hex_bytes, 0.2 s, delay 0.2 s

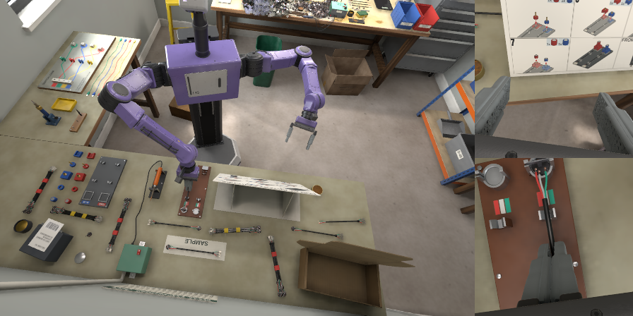R -179 1017 380, -5 92 -38, -99 0 12, 5. L 337 878 562, -30 60 -74, -93 0 38, 94. Base. Camera 1057, 5 88 47, 100 -6 0

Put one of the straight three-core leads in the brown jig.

7E38027FC7FB7F67FEFFF800800800800800800000800800800
